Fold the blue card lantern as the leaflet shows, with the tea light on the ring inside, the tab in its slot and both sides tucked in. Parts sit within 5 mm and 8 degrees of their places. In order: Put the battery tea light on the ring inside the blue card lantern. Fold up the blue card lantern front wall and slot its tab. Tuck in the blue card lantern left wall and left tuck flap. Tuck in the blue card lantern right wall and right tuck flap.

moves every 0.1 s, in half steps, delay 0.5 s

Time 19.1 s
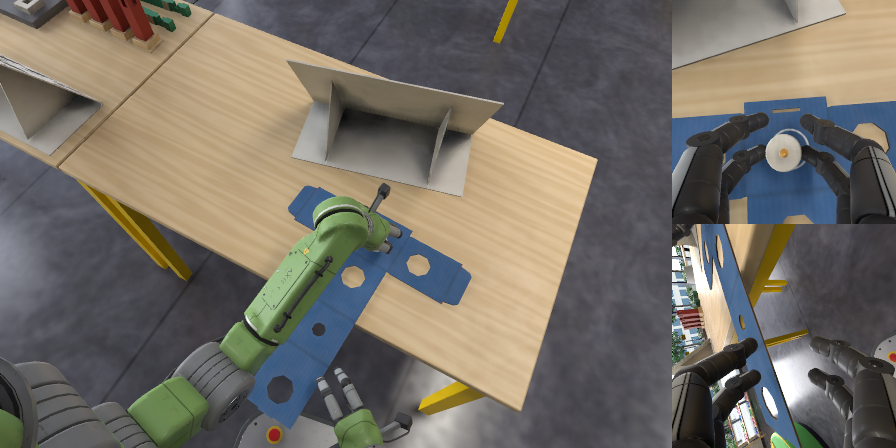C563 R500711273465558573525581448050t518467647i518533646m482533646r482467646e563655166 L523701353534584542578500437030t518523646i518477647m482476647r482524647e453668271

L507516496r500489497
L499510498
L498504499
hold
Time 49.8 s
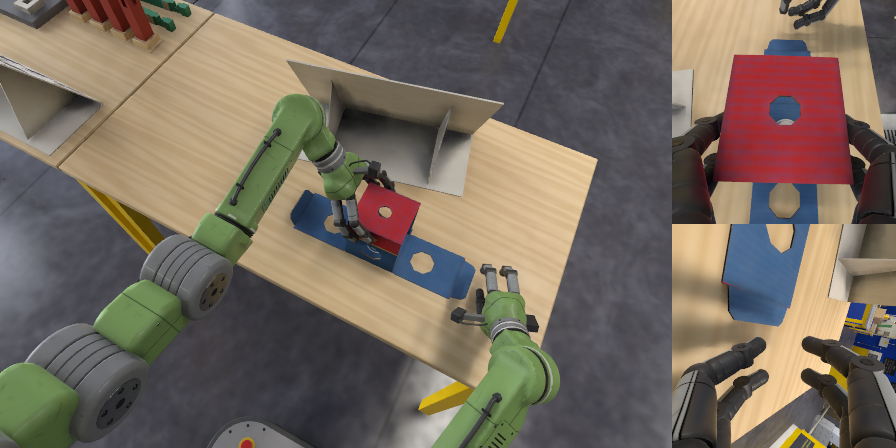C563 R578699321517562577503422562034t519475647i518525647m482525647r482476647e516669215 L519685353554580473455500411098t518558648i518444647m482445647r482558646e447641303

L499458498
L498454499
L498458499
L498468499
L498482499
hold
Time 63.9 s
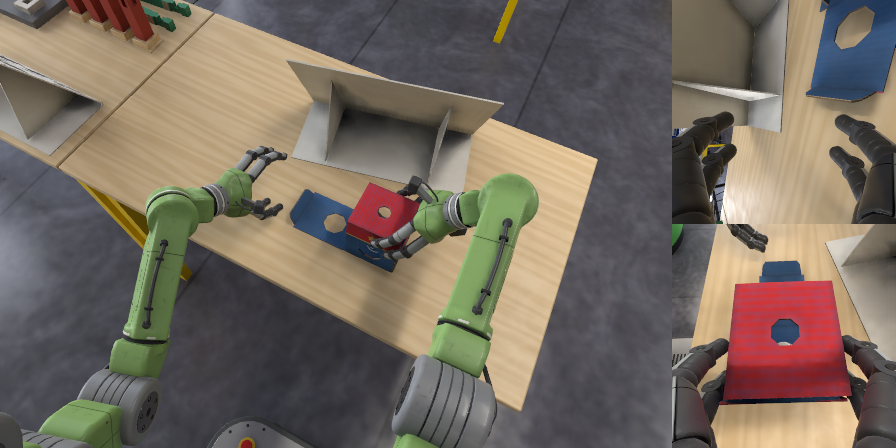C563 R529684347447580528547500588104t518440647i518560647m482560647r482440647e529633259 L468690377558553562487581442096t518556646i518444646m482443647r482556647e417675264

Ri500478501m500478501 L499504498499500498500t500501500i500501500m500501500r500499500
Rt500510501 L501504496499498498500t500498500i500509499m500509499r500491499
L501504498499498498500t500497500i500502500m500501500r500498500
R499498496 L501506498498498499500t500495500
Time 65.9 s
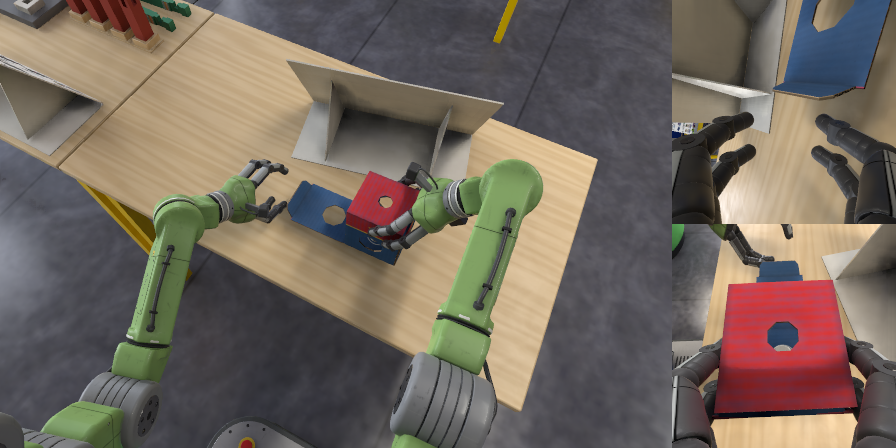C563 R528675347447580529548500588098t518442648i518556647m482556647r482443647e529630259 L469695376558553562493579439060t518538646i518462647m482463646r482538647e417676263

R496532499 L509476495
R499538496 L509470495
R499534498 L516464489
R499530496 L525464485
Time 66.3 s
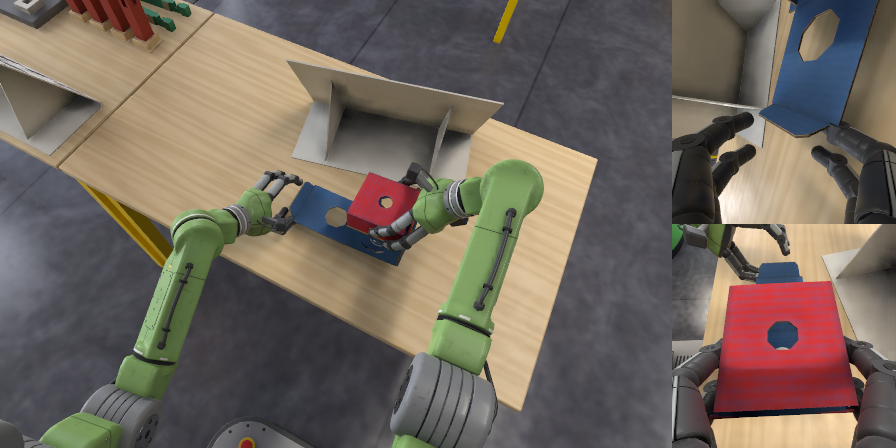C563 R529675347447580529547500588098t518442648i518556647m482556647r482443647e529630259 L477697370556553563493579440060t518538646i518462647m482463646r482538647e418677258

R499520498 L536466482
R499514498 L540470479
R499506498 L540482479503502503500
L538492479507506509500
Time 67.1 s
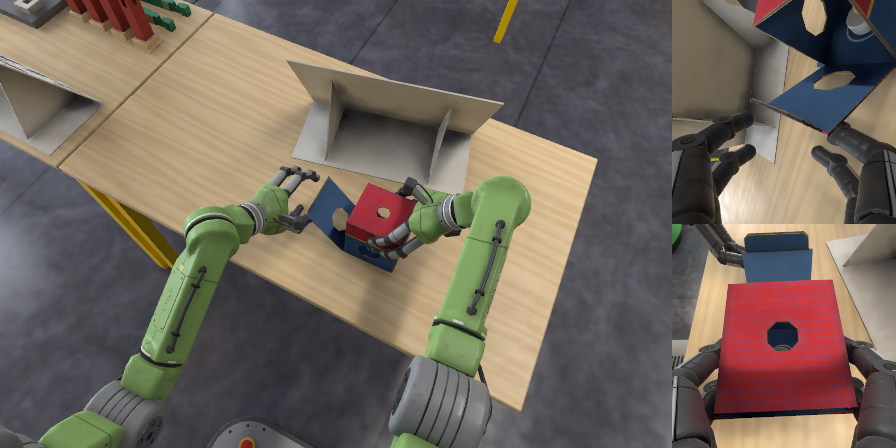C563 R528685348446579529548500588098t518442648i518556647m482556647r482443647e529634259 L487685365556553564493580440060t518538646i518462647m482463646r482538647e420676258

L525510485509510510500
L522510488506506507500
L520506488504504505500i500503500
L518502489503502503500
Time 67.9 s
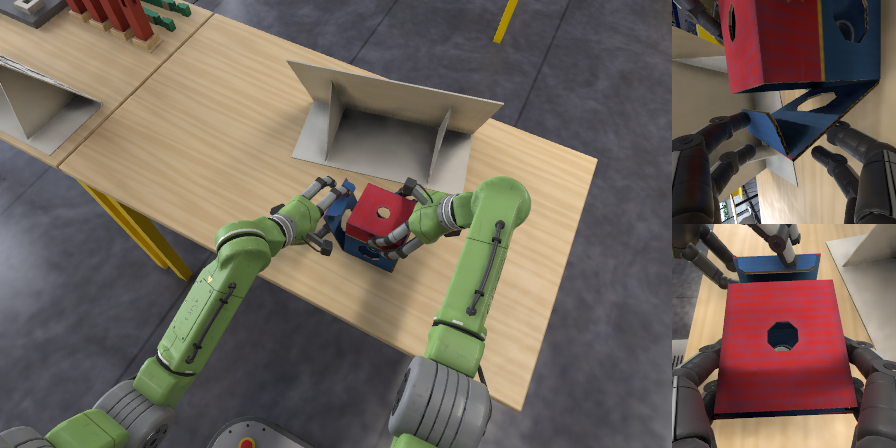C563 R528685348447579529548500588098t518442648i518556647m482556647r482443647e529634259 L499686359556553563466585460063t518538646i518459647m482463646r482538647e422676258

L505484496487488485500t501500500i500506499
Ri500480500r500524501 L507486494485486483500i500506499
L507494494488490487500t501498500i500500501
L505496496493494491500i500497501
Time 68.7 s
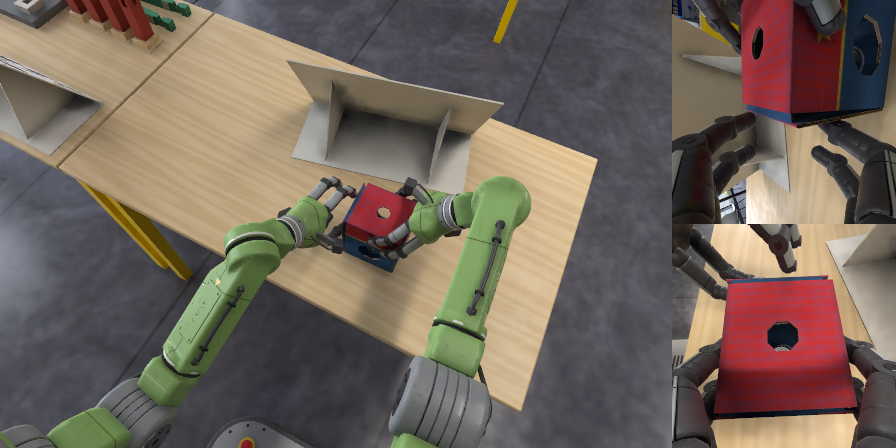C563 R528685348447579529547500588098t518442648i518556647m482556647r482443647e529634259 L503684357556553563477583450058t519539647i518465646m482463646r482538647e424675259

L487496506
L471496514
L473498514
Lt500501500
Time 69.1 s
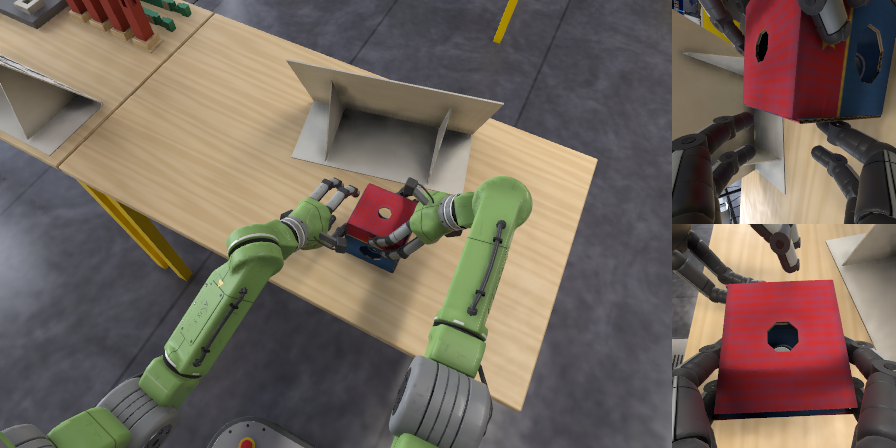C563 R529685347447580529547500588098t518442648i518556647m482556647r482443647e529634259 L504684356556553563479583448060t518539647i518462647m482463646r482538647e424675259

hold
hold
R497502497t500507501i500485501m500485501r500519501 L492496500498502499500
R497500497t500503501i500495501m500495501r500506501 L484492500495504497500
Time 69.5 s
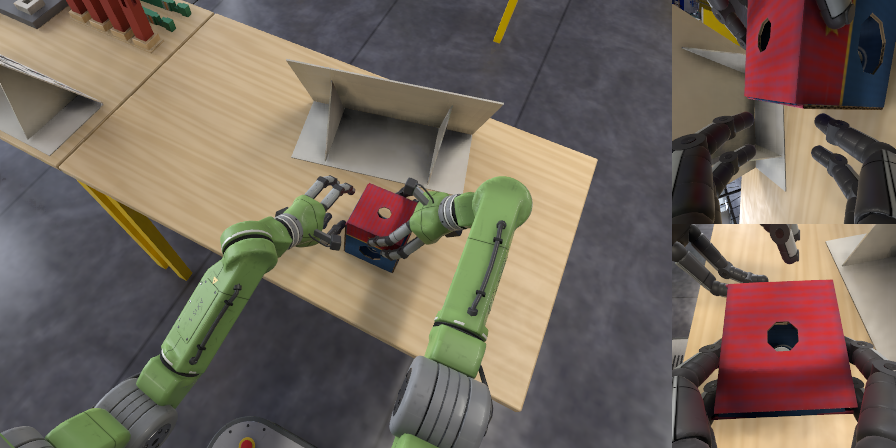C563 R529685347447579529548500588098t518442648i518556647m482556647r482443647e529634259 L501684358556553563479583448059t519537647i518462647m482463646r482538647e423675259

Rt500499500i500501500m500501500r500499500 L480492501493506498500
Rt500499500i500501500m500501500r500499500 L480492501493506498500
R498500499t500498500i500501500m500501500r500498500 L480492501493508498500
Rt500497500i500502500m500502500r500498500 L480492501493508496500
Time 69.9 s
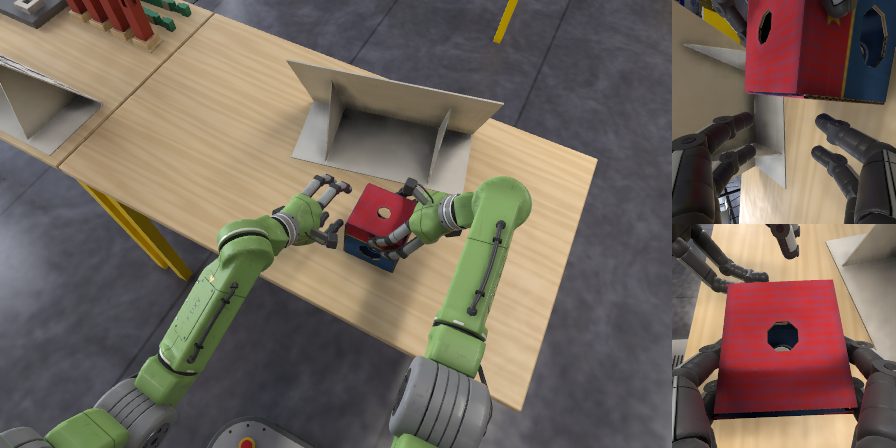C563 R528685347447579529548500588098t518442648i518556647m482556647r482443647e529634259 L500684358557553563480583448060t519538647i518462647m482463646r482538647e423675259

Rt500495499i500506500m500506500r500494500 L480492501493506496500
Rt500491499i500511500m500511500r500489500 L482492501495506497500
Rt500491499i500510500 L484492500495506497500
Rm500506500 L484492500495506497500
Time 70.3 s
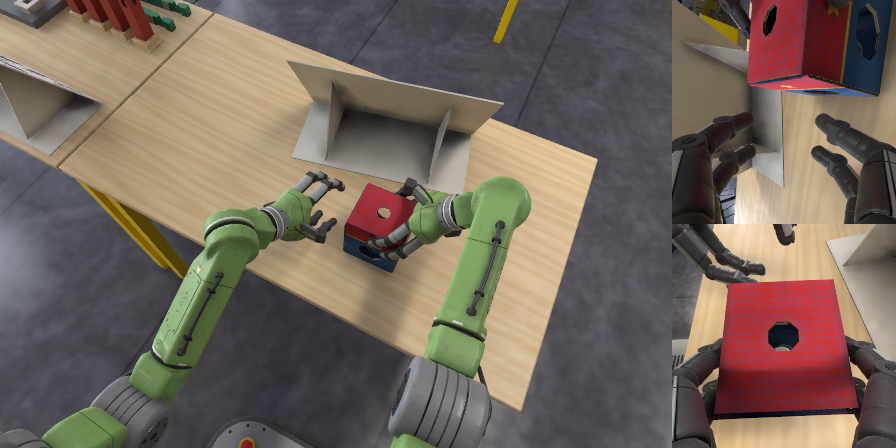C563 R528685347447580529548500588102t518441648i518558647m482558647r482441647e529634259 L496682359560555558479581445060t519538647i518462647m482463646r482538647e422674259

L484492500495506497500
R503494495m500501500 L482492501493506498500
R521466486 L482492501493506498500
R541434476 L480492503493506498500
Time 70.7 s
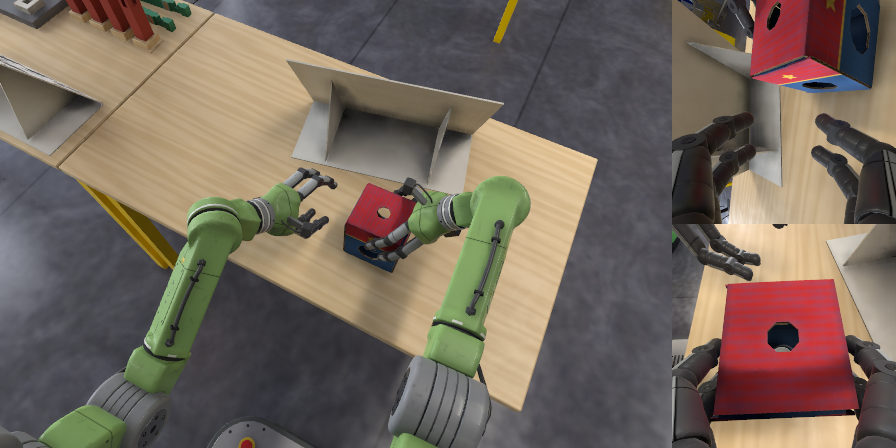C563 R528685347447580529548500588119t518432647i518567647m482567647r482432647e529634259 L493681359564556553478579443060t519538647i518462647m482463646r482538647e421674261

R554414469 L482492501495508497500
R557414466 L482492501495508497500
R557414466 L482492501493506498500
R552420469 L482492501493506498500
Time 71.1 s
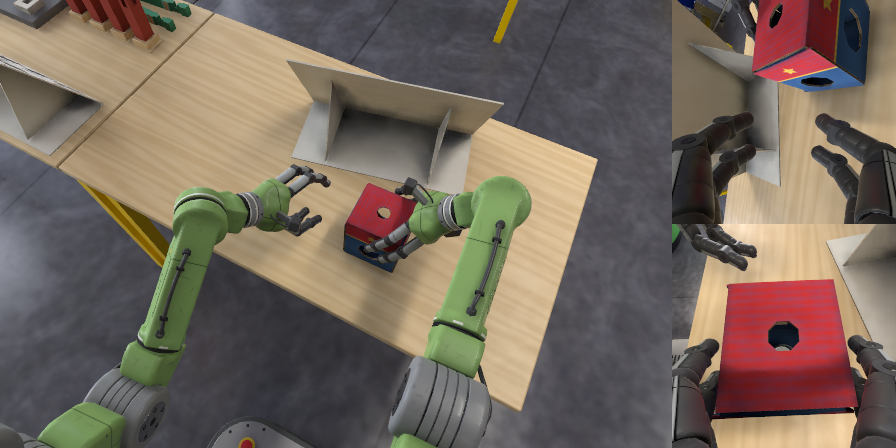C563 R529685347447580529548500588126t518428647i518571647m482571647r482429646e529634259 L489680360567557548477577440060t519538647i518462647m482463646r482538647e421673263

R532448481
R510480491
R499498496 L498498499
hold
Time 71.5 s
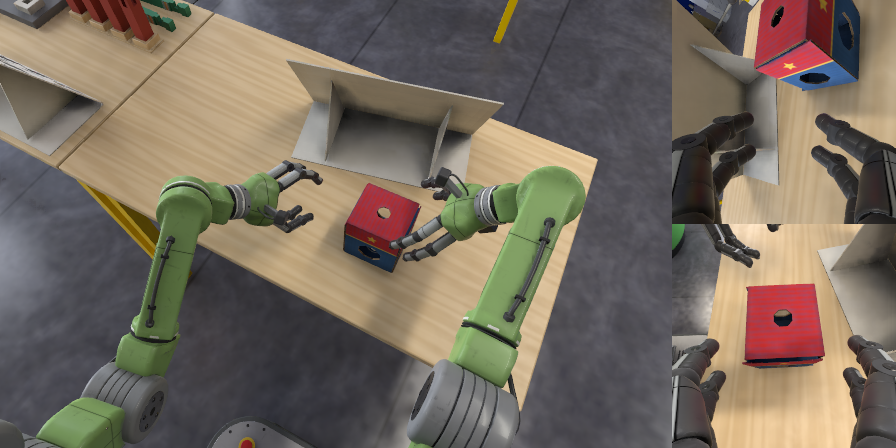C563 R540668341447580530548499588126t518428647i518571647m482571647r482429647e533627256 L486678360571557542476575438060t519538647i518462647m482463646r482538647e420672265

hold
hold
hold
hold
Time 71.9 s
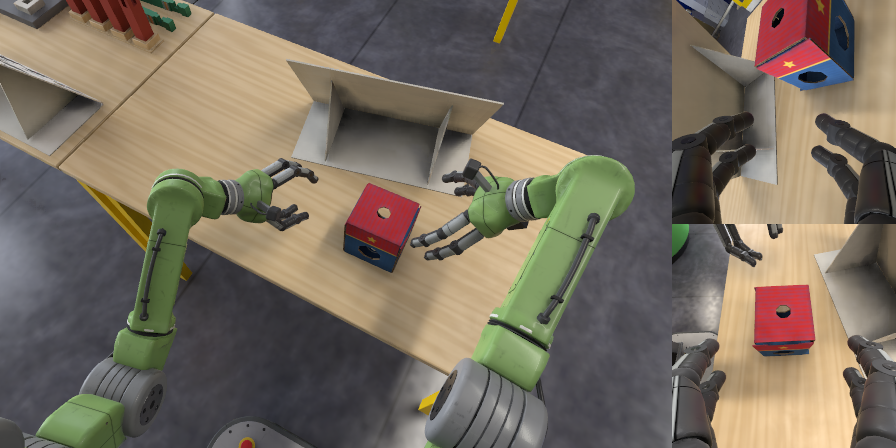C563 R545660338447580529548500588126t518428647i518571647m482571647r482429647e537620255 L484678360572558539475574437060t519538647i518462647m482463646r482538647e420671267

hold
hold
hold
hold
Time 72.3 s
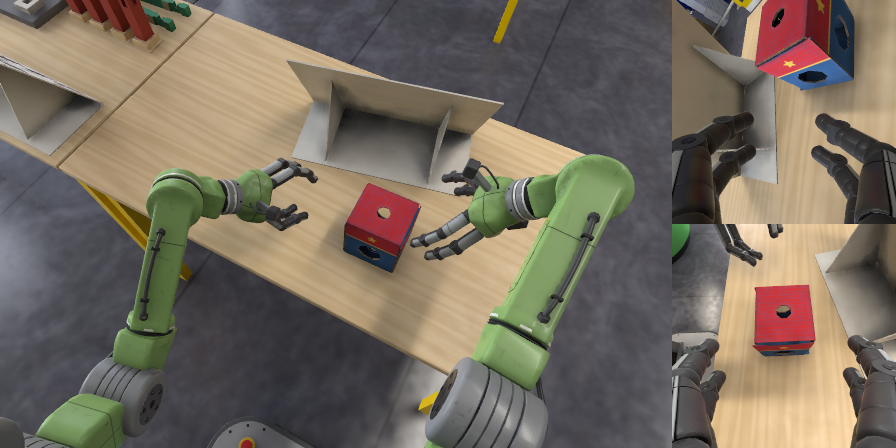C563 R545660338447580529548500588126t518428647i518571647m482571647r482429647e537620255 L484677360572558539475574437060t519538647i518462647m482463646r482538647e420671267

hold
hold
hold
hold
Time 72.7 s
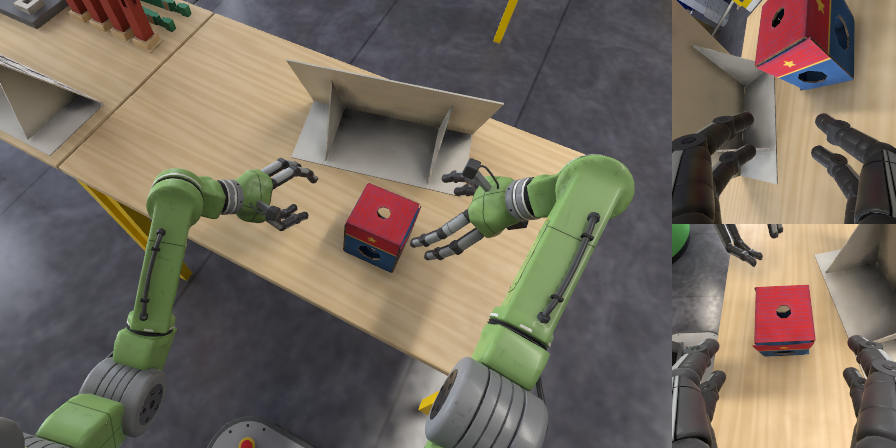C563 R545660338447580529548500588126t518428647i518571647m482571647r482429647e537620255 L484677360572558539475574437060t519538647i518462647m482463646r482538647e420671267

done
